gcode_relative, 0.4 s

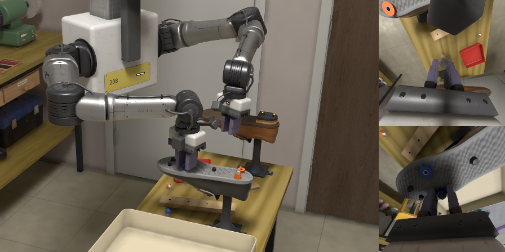R 575 -197 221, 0 0 -100, 100 8 0, 24. L 574 -10 270, 0 -9 -100, -100 0 0, 18. Base. Camera 1586 -1257 1004, -63 66 -42, 72 70 3

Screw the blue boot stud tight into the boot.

T1 G91 G1 X0.0 Y0.0 Z0.0 A0.1 B0.0 C47.6 S23.8
